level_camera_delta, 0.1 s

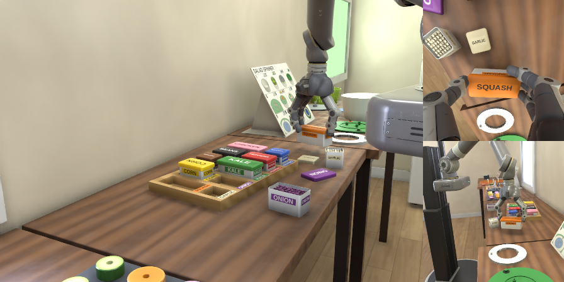R 326 268 1275, -1 100 2, -66 -2 75, 109, tips 0 -63 175, 30 35 176, 0 69 177, -30 68 177. Base. Camera 1220, 0 24 97, 100 2 0

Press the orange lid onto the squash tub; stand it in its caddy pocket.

R472465477500499500485t500547493i500500499m500465499r500467499 B500500500
